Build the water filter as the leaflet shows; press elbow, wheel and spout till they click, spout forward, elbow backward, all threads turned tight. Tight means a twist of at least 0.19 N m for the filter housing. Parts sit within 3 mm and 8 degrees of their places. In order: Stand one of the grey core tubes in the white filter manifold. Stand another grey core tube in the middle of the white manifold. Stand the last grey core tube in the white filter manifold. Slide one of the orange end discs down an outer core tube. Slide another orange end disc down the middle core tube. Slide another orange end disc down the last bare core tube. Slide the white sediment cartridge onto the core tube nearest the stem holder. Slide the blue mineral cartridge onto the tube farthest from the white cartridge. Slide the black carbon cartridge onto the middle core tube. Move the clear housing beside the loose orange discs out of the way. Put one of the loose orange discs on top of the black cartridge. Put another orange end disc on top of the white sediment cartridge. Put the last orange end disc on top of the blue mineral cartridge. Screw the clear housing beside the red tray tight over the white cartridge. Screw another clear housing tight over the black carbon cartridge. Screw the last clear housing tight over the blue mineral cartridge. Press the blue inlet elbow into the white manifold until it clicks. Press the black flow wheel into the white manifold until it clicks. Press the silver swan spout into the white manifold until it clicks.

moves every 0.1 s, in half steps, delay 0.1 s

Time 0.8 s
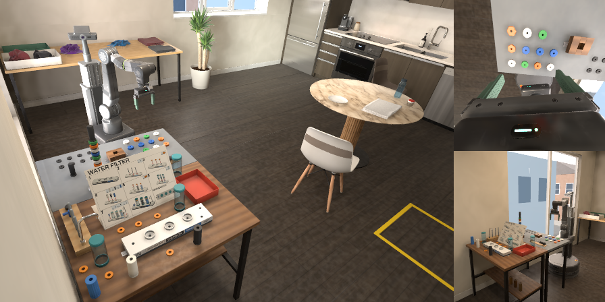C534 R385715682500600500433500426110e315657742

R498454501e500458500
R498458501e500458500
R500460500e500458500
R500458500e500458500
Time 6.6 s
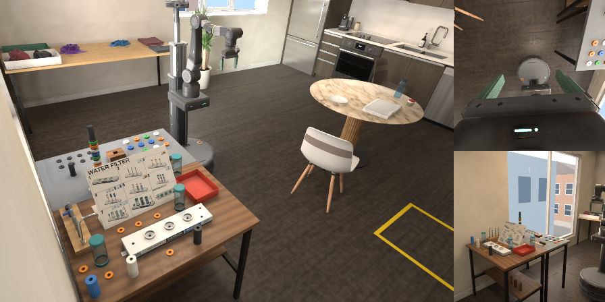C534 R518668752500600500421500439110e458606822

B504519497
B502512498
B501505499
hold
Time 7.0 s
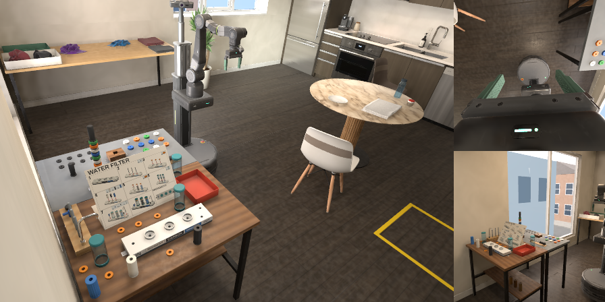C534 R524668754500600500420500439110e466606826

hold
hold
hold
hold
B502500500
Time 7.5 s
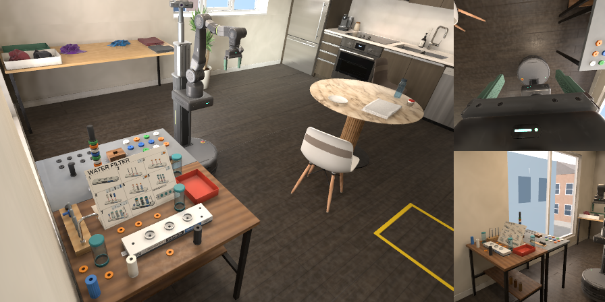C534 R524667754500600500420500439110e466606826

B506500500
B511500500
B515500500
B518500500
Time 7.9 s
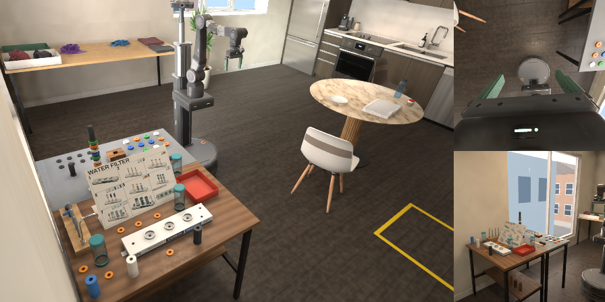C534 R526667752500600500420500439110e467606824

B522500500
B526500500
B529500501
B533500501
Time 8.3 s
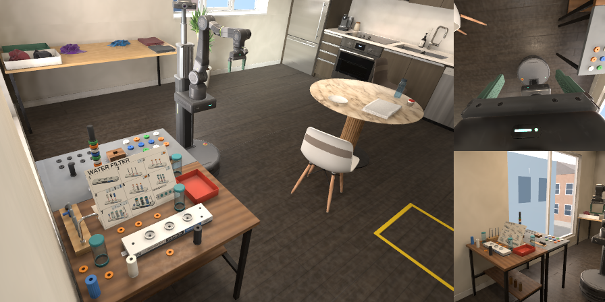C534 R532667744500600500420500439110e473606817

B537500500
B540500500
B543500500
B546500500
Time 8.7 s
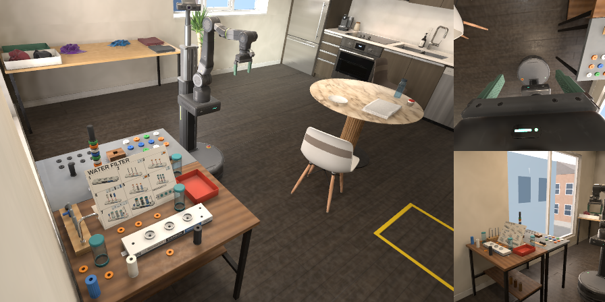C534 R542667731500600500421500439110e482606804

B550500501
B553500501
B555499500
B558499500
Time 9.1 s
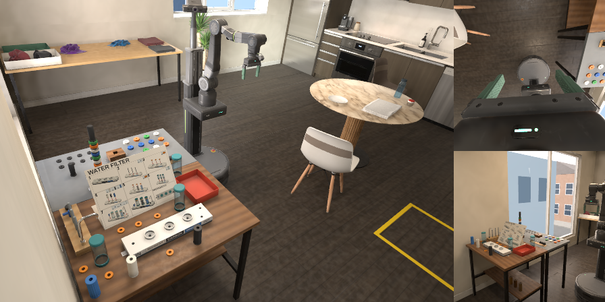C534 R555667713500600500421500439110e495606788

B561500501
B563500501
B565500500
B567500500
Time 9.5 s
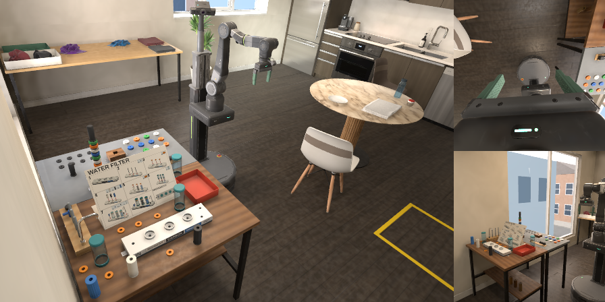C534 R571667692500600500421500439110e511606767

B569500501
B570500501
B572500501
B573500500
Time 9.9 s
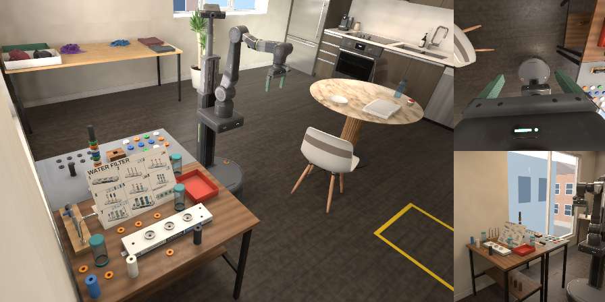C534 R590667669500600500421500439110e529606743

B575499500
B575499501
B576500501
B576500501
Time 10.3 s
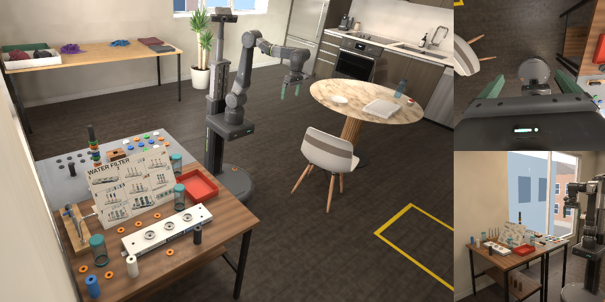C534 R609668643500600500421500439110e548606718

B577500501
B577500501
B577500500
B576500500
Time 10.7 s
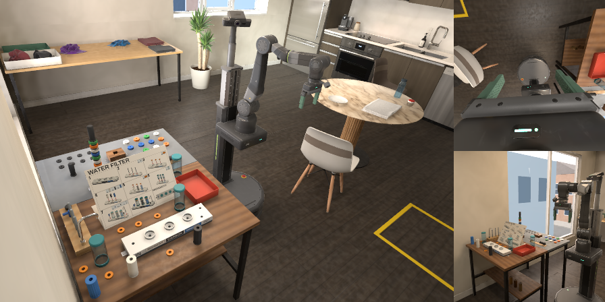C534 R630667617500600500421500439110e569606692

B575500501
B575500501
B574499500
B573499500
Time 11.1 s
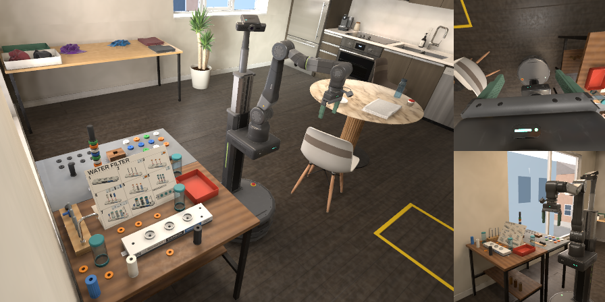C534 R650667591500600500421500439110e589606666

B571500501
B570500501
B568500501
B566500500
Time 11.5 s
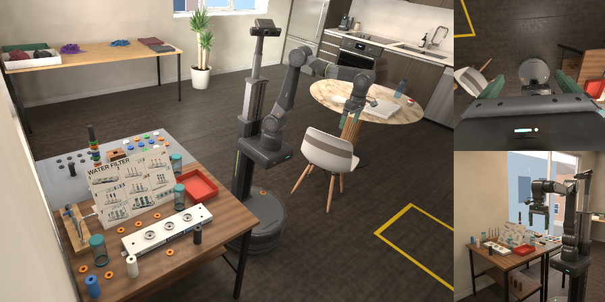C534 R669667567500600500421500438110e608606641

B564500500
B562500501
B559500501
B557500500
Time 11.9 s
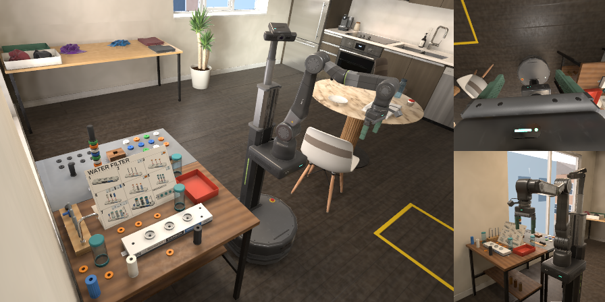C534 R686668545500600500421500438110e625606619

B554499500
B551499501
B548500501
B545500500
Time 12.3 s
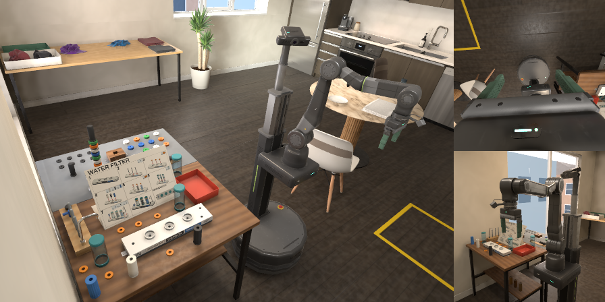C534 R700668527500600500421500438110e640606600

B542500500
B538500500
B535500500
B531500500
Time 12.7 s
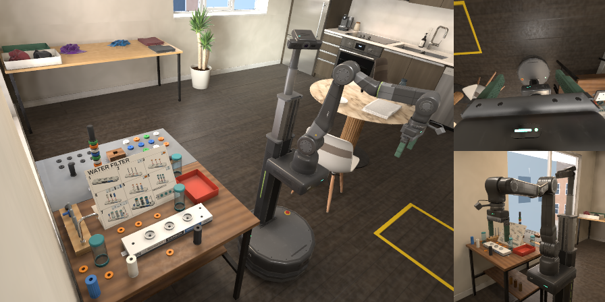C534 R711668513500600500421500438110e651606586

B528500501
B524500501
B520500500
B516500500
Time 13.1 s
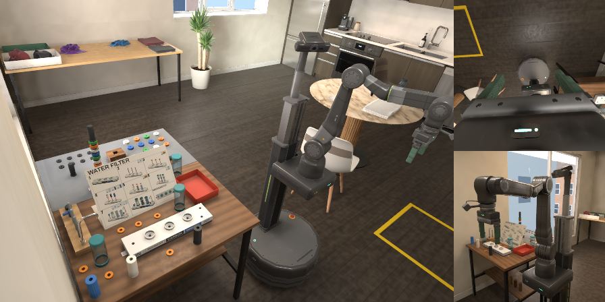C534 R719668505500600500422500438110e659606576

B512500500
B508500500
B504500500
hold
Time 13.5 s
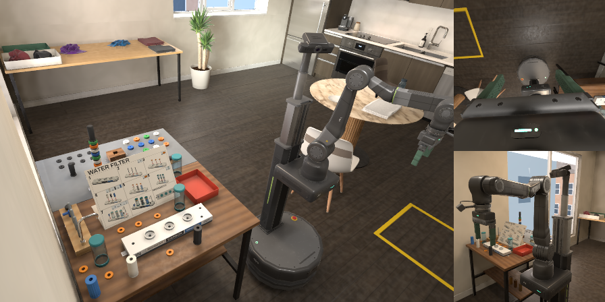C534 R721668501500600500422500438110e662606572

hold
hold
B501500498
B504501495
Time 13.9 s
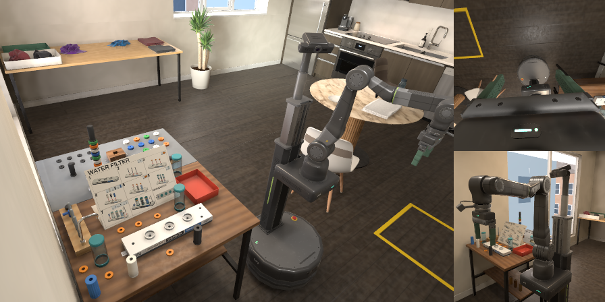C534 R721667501500600500422500438110e662606572

B506503491
B508504488
B511504484
B514505480
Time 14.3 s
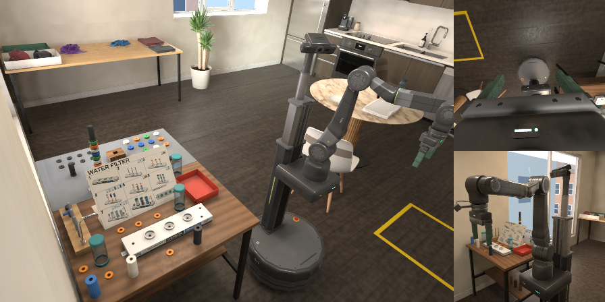C534 R721667497500600500420500440110e664606570

B516506476
B518507473
B520507470
B523508466
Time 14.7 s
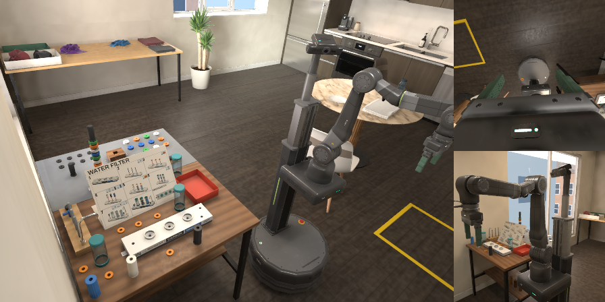C534 R720667487500600500416500447110e668606565

B525509463
B527510459
B530510456
B532511453
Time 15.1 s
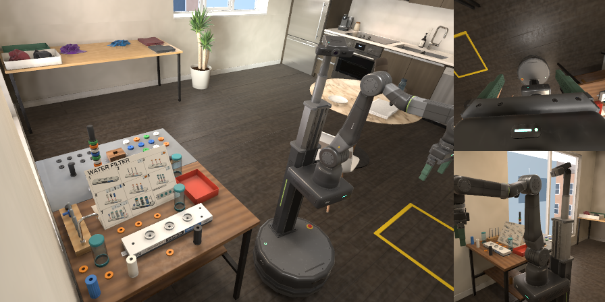C534 R717667472500600500410500457110e674606555

B534512450
B536512447
B538513444
B540514441
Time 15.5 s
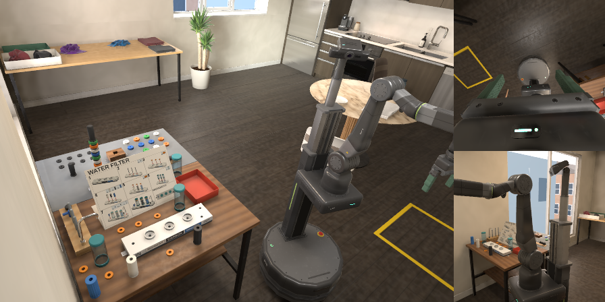C534 R710667452500600500404500471110e680606542

B542514438
B544514435
B545515433
B547515431
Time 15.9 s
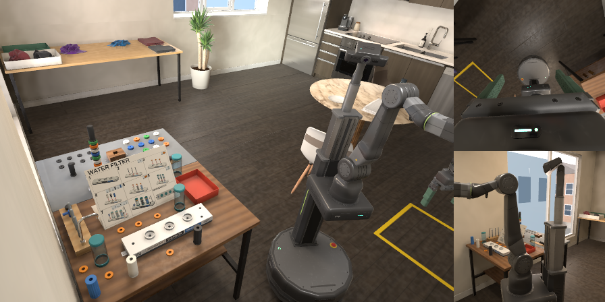C534 R698667430500600500401500490110e685606524

B548516429
B550516426
B551516424
B553517423
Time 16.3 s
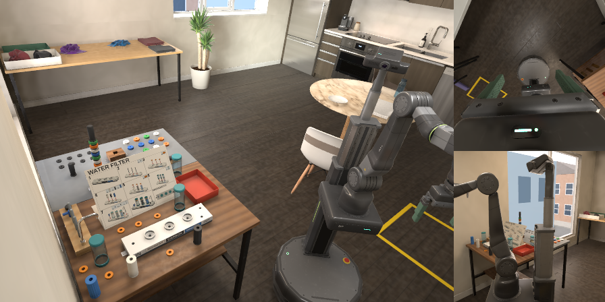C534 R679667409500600500401500511110e687606503

B554517421
B555517419
B556518417
B557518416
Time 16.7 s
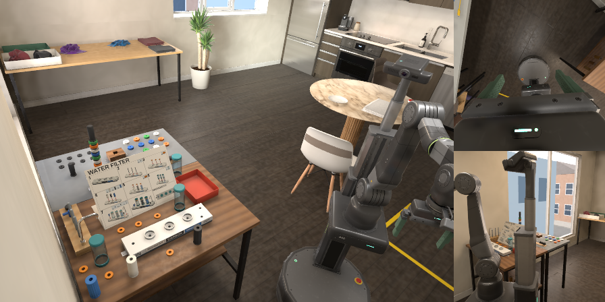C534 R653667390500600500406500535110e683606480

B558518415
B559518415
B559518414
B559518412
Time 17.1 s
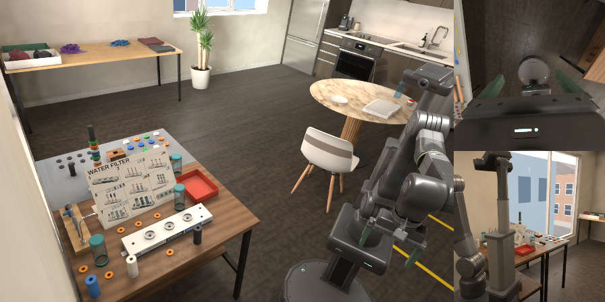C534 R621667377500600500418500557110e673606457

B560518411
B561519412
B561519412
B560519411
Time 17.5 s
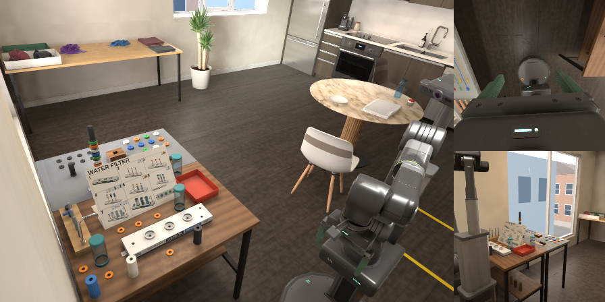C534 R585667373500600500436500577110e657606436

B560518411
B560518411
B560518412
B560519412
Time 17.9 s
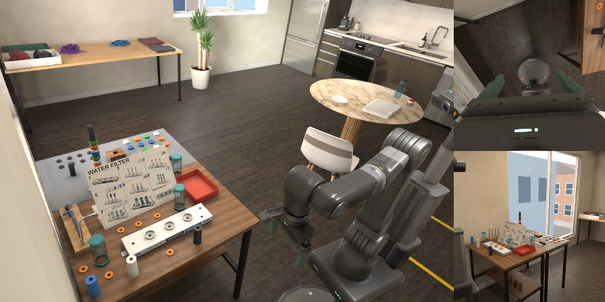C534 R550667378500600500459500591110e636606420

B560519413
B559518414
B558518415
B557518416
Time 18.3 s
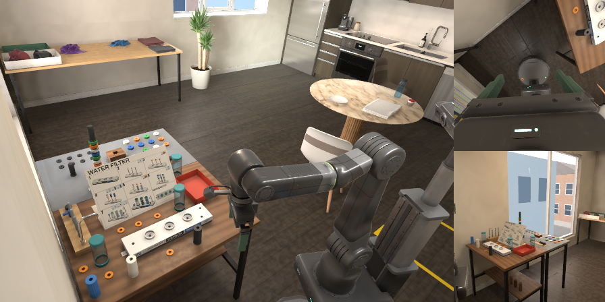C534 R518668392500600500484500599110e612606411

B556518417
B556517418
B555517420
B553517422
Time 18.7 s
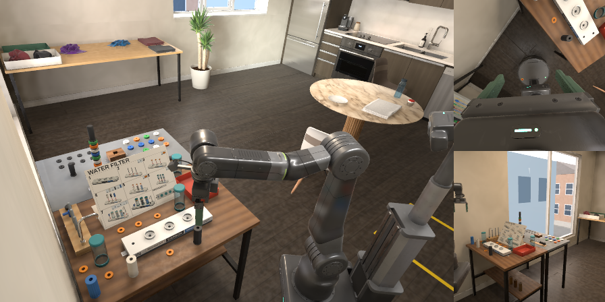C534 R492667413500600500509500600110e587606408

B552517424
B551516425
B549516427
B547515430
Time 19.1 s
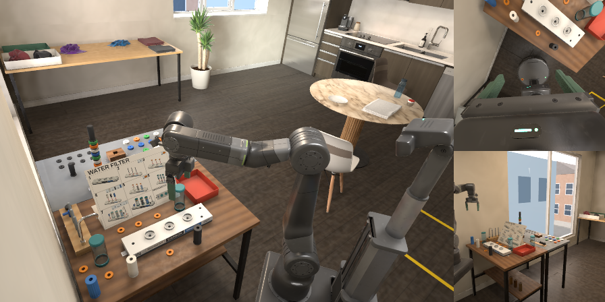C534 R473667438500600500532500595110e564606411

B546515433
B544515435
B542514437
B541513440
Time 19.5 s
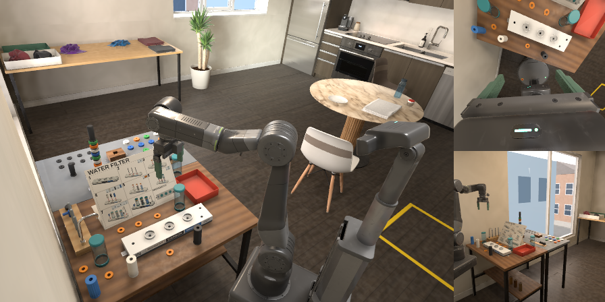C534 R462668462500600500550500587110e545606417

B539513442
B537513445
B535512448
B533511452
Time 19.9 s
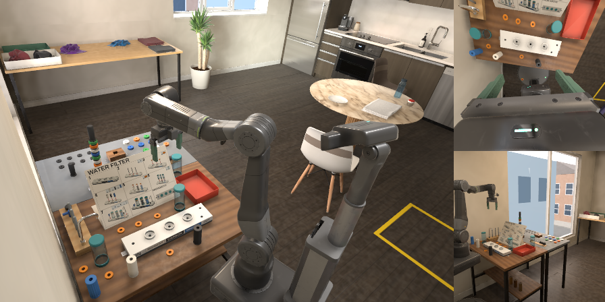C534 R456668485500600500564500577110e530606426

B530511455
B528510458
B526509461
B524509465
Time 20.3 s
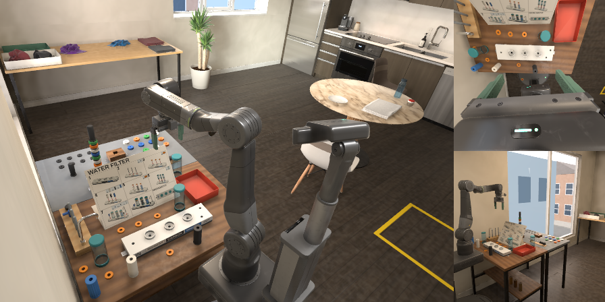C534 R454667502500600500574500568110e520606435

B521508468
B519507471
B517506475
B515505479
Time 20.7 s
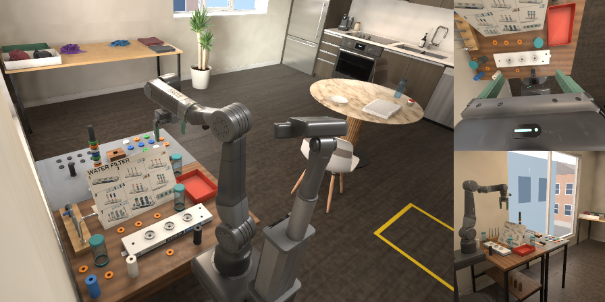C534 R455667515500600500580500560110e513606442

B512504482
B509504486
B506503490
B504502493
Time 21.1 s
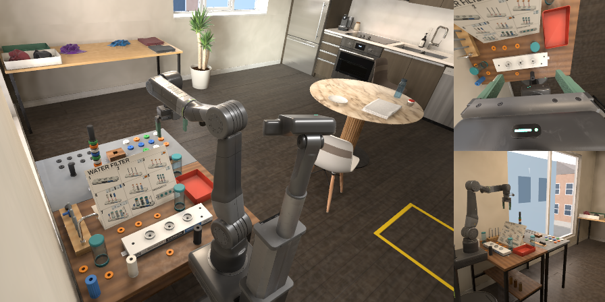C534 R455668522500600500583500556110e509606447

hold
hold
hold
R492488493
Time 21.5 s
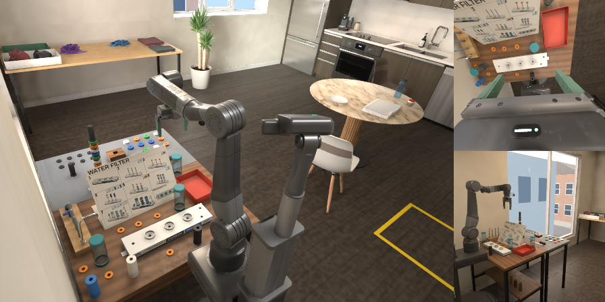C534 R455667523500600500583500556110e509606447

R477480485499502498489
R444496465496506497500
R412518450494508496480
R394538442491508496500
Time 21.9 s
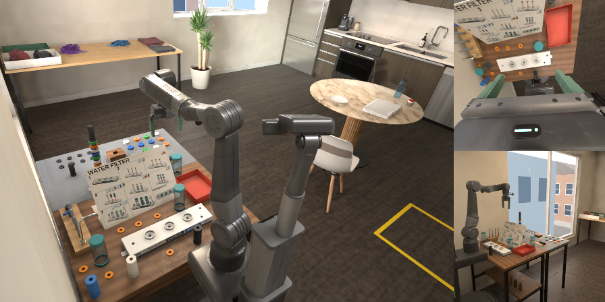C534 R447666518501600498585500553110e507607448

R390550437492508497472
R391558436492510497500
R391560436492510497491
R391562439492508497500
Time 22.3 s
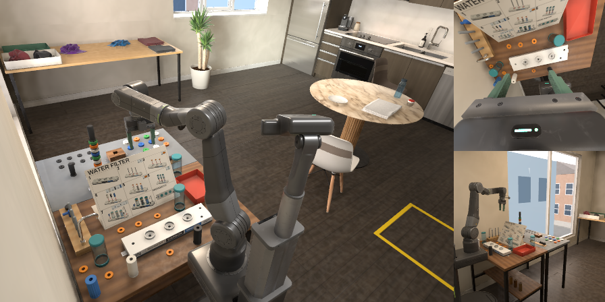C534 R423677504505600492588500547072e494610451

R392562438492508497491
R392562438492510497500
R392562438493510499491
R392564438493510499500
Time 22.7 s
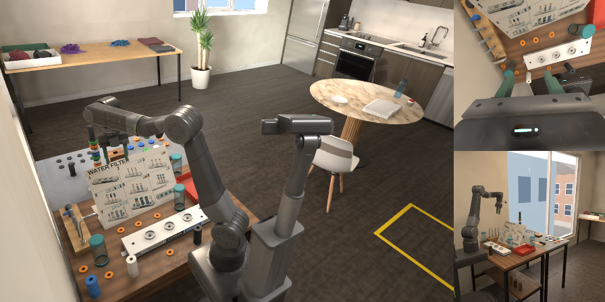C534 R399691491507599486591499541054e476616453

R392564438492510497491
R395568439490508498500
R399574442491508500493
R406584447494508501500
